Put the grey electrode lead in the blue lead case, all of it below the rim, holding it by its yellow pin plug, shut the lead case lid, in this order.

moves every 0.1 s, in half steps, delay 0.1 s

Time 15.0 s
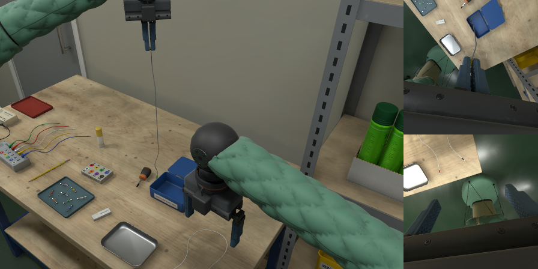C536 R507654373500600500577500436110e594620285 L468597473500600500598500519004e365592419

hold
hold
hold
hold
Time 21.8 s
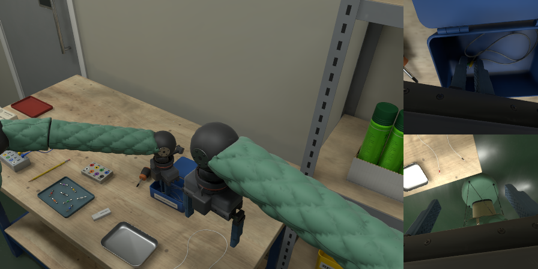C536 R507654373500600500577500436110e594620285 L472735479500600500563500422014e352651446

L501450496
L501434496502502501500e513476497
L509418495502514501500
L521410494500526500500
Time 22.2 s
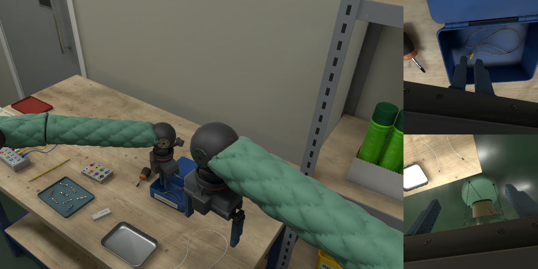C536 R507655373500600500577500436110e594620285 L472725479500600500562500422014e351648445

L533420488500530500500
L538436487500528500500e547474505
L534458489500520500500e545480505
L525472492500514500500
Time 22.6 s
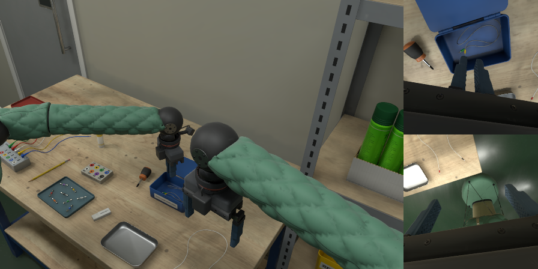C536 R507654373500600500577500436110e594620285 L479710478500600500545500411014e356643445

L513484493
hold
hold
hold
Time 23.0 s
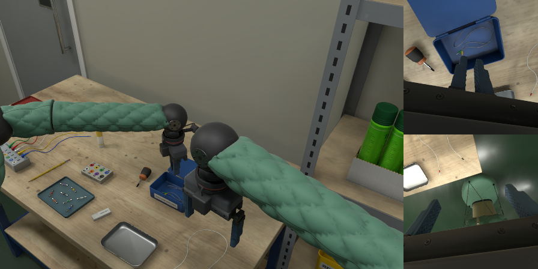C536 R507654373500600500577500436110e594620285 L481708477500600500541500409014e358641445

L507498508501504506500
L515500520500508513500
L531502538500512523500
L541504551502516530486
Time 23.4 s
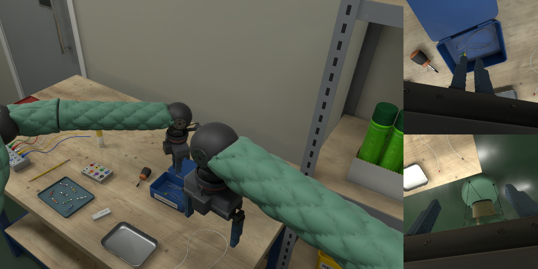C536 R507654373500600500577500436110e594620285 L484709482492600500536503407014e368640446

L551506567500522538500e659490510
L557506579498526544500e685496503
L562506586495526547500e704514495
L560508585495524547500e707536485
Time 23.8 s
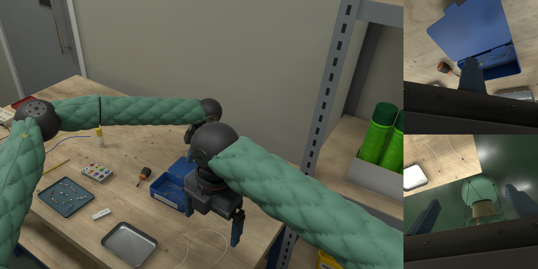C536 R507655373500600500577500436110e594620285 L495711498463593501518508402000e400638447

L558512580494524546500e709558476
L555518575492524545500e704592470
L542544557492522545500e690618465
L527574537491520547500e676634454
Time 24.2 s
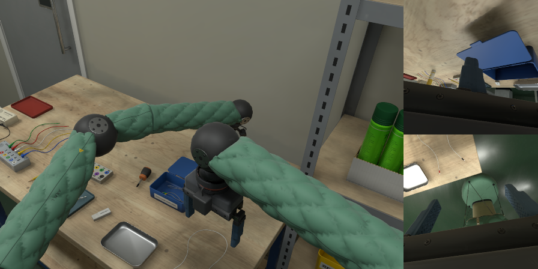C536 R507655373500600500577500436110e594620285 L507716513436577502501504400000e437652442

L506584515494512536500e625616462
L491578498498506522500e569588478
L472554487
L464534481
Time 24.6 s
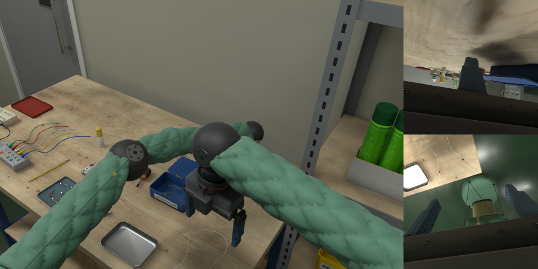C536 R507655373500600500577500436110e594620285 L507733515424564504495499400000e447664439

L463512483
L470506483
L480502489
hold
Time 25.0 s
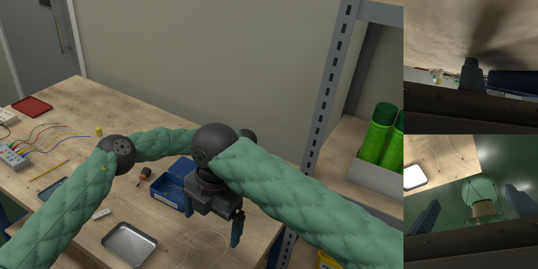C536 R507654373500600500577500436110e594620285 L501735512424565505494500400000e440662442

hold
hold
L498494496
hold
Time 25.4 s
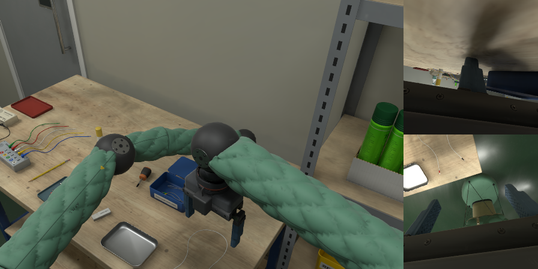C536 R507655373500600500577500436110e594620285 L501735512424565504494500400000e439662443

L498488496
L498472496
L497452495
L493438489e516476490
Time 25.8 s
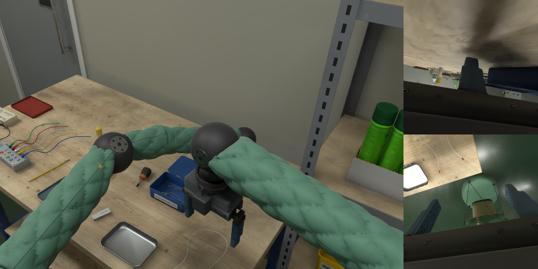C536 R507655373500600500577500436110e594620285 L500730512424565504494500400000e438659443

L490432484e516460487
L486430479e508454486
L483436471e500458490
L476440466e491458492
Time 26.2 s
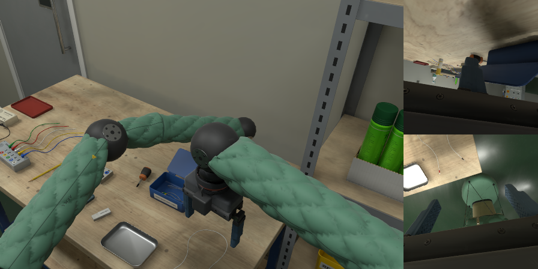C536 R507654373500600500577500436110e594620285 L498718509424565505494500400000e435649442

L475444461e488458493
L475454461e488464493
L476462460e488474496
L476470460e487482497
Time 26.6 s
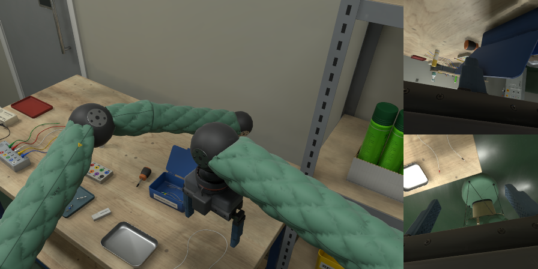C536 R507654373500600500577500436110e594620285 L492708500424565505494500400000e426633440

L477474461e488486498
L476480460e487488500
L473484460e486492502
L474490459e487496503
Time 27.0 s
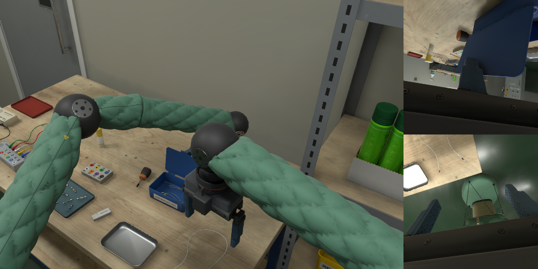C536 R507654373500600500577500436110e594620285 L488704492424565505494500400000e419627439

L474492459
L474494459
L473498457
L472500455
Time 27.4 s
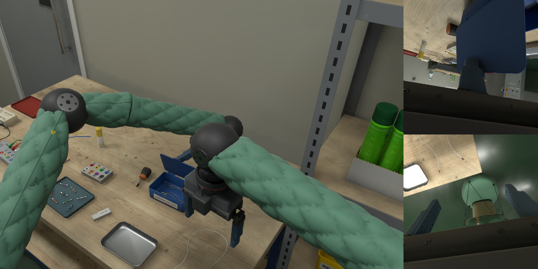C536 R507654373500600500577500436110e594620285 L483704485424565505494500400000e413625440

L471504451e486498502
L469512449
L469518449
L472522455
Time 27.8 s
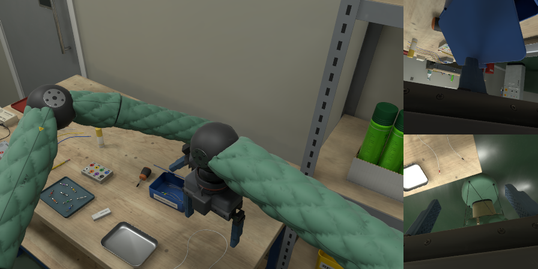C536 R507654373500600500577500436110e594620285 L477706476424565505494500400000e406622440

L481520467
L491510482
hold
L501496496
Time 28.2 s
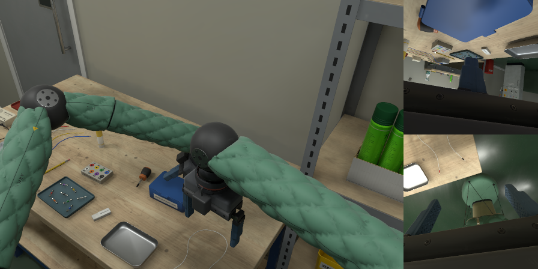C536 R507655373500600500577500436110e594620285 L473710471424565504494500400000e401623441

hold
L503492497502500501518
L508484496
L518470497500500500540e533496494
L529452495e542488490
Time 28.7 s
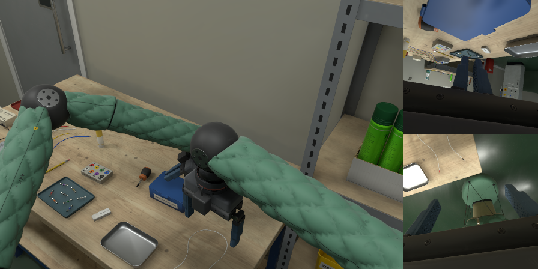C536 R507654373500600500577500436110e594620285 L474708470424564504494500400021e402623440

L541440494e549480483
L543436494e557472477
L539442496e558472472
L529454495e549480478
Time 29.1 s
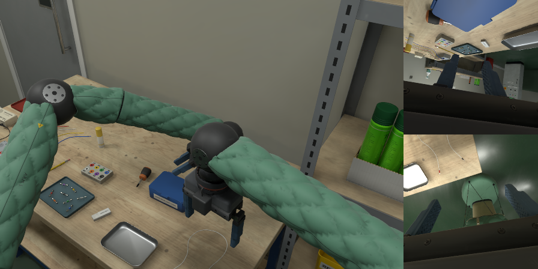C536 R507654373500600500577500436110e594620285 L483697470424564504495500400040e408616436

L517472495e538492487
L505486497
hold
hold
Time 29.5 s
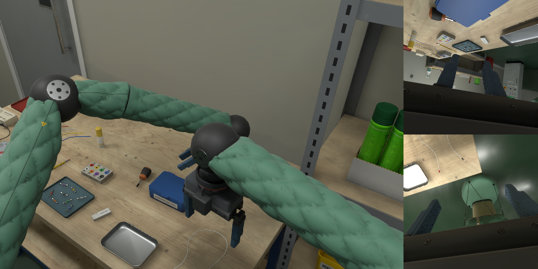C536 R507654373500600500577500436110e594620285 L486692470424564504494500400040e413611433

hold
L500496497
hold
hold
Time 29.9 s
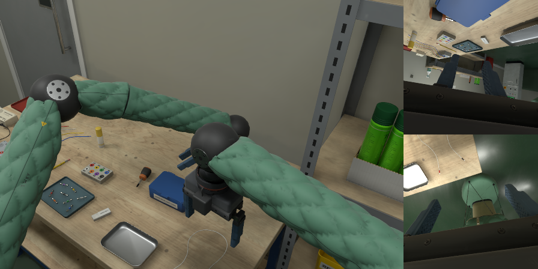C536 R507654373500600500577500436110e594620285 L486692470424564504494500400040e413611433

hold
hold
hold
hold
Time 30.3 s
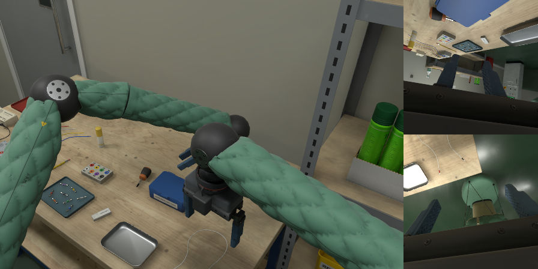C536 R507654373500600500577500436110e594620285 L486692470424564504494500400040e413611433

done
